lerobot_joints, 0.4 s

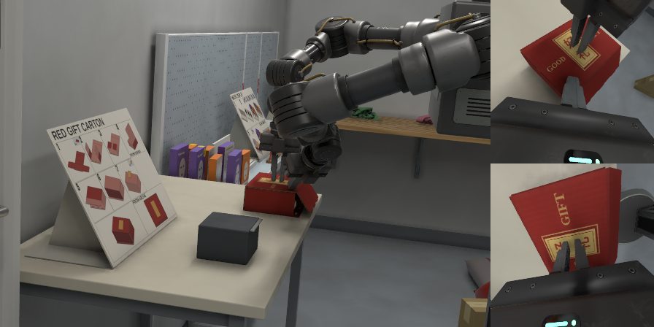R joints 90 33 -116 99 -64 -4 -114, 508 -259 82, 1 0 -100, -100 2 -1, 11. L joints 67 0 -106 96 -24 -46 98, 457 -181 85, 41 -61 -68, -83 -56 0, 0. Torso joints 850. Base. Camera 245 1699 506, 18 -96 -20, -98 -19 7
{"right_j1.pos": 90.0, "right_j2.pos": 32.7, "right_j3.pos": -116.4, "right_j4.pos": 98.8, "right_j5.pos": -63.7, "right_j6.pos": -4.1, "right_j7.pos": -113.8, "right_grip.pos": 10, "left_j1.pos": 67.1, "left_j2.pos": -0.1, "left_j3.pos": -105.8, "left_j4.pos": 95.8, "left_j5.pos": -23.7, "left_j6.pos": -45.6, "left_j7.pos": 97.8, "left_grip.pos": 0, "t1.pos": 849.8, "forward.pos": 0.0, "left.pos": 0.0, "turn_left.pos": 0.0}

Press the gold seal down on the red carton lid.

{"right_j1.pos": 90.7, "right_j2.pos": 31.0, "right_j3.pos": -116.2, "right_j4.pos": 93.5, "right_j5.pos": -64.0, "right_j6.pos": -1.1, "right_j7.pos": -117.0, "right_grip.pos": 10, "left_j1.pos": 67.2, "left_j2.pos": -0.1, "left_j3.pos": -105.8, "left_j4.pos": 95.8, "left_j5.pos": -23.8, "left_j6.pos": -45.6, "left_j7.pos": 97.9, "left_grip.pos": 0, "t1.pos": 849.6, "forward.pos": 0.1, "left.pos": 0.0, "turn_left.pos": 0.0}
